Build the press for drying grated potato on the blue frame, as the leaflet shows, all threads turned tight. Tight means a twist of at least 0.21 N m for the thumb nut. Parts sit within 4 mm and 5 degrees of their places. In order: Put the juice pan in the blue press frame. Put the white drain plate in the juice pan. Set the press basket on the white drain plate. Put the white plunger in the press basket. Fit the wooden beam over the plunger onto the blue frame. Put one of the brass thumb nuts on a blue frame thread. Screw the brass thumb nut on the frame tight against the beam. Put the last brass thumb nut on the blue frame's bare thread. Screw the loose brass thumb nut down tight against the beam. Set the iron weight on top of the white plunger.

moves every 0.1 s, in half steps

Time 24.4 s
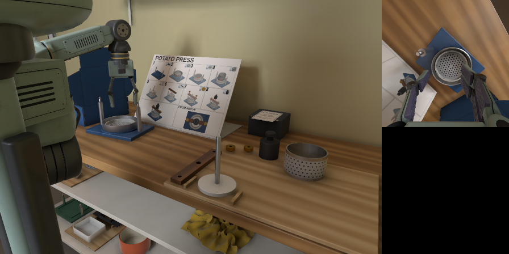C520 R441560491500600500403500474072e381527427

R581438472500500500540
R592456465500500500540
R600472461500500500536
R602486459
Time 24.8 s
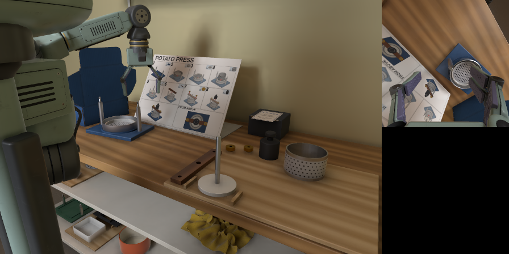C520 R460552484500600500404500474106e391520431

R604496457
R604502457
R604504453
R602508451
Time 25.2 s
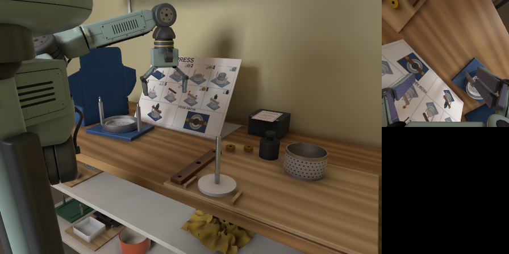C520 R482552474499600500404499474120e403517435

R600508449e561486515
R598506449e563486511
R599506447e569488512
R599508445e571492510
